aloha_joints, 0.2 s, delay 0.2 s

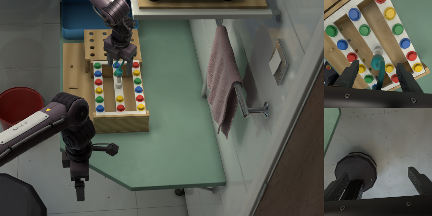R joints 140 61 -134 117 -82 20 139, 419 -309 1063, 0 0 -100, 0 -100 0, 110. L joints 113 31 -135 84 -58 22 -164, 558 244 939, 0 0 -100, 81 -58 0, 68. Torso joints 760. Base. Camera 446 -1114 2317, 14 64 -76, 99 -10 9
[1.965, 0.549, -2.364, 1.466, -1.017, 0.386, -2.868, 0.62, 2.451, 1.063, -2.336, 2.042, -1.427, 0.354, 2.419, 1.00, 0.760, 0.000, 0.000, 0.000]

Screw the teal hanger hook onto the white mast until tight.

[1.852, 0.613, -2.159, 1.426, -1.179, 0.281, -2.106, 0.62, 2.452, 1.063, -2.336, 2.042, -1.429, 0.355, 2.419, 1.00, 0.759, 0.000, 0.000, 0.000]
